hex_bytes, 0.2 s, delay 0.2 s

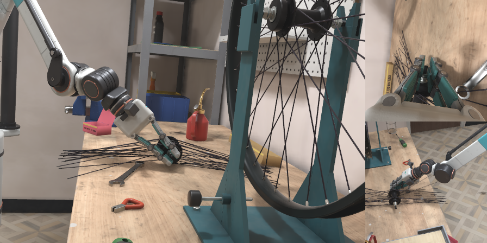R -10 236 955, 76 64 -11, -65 76 -8, 14. Camera 275, 1 15 99, 100 -10 0

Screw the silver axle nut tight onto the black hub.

7F27E88085BA7F578DFFA
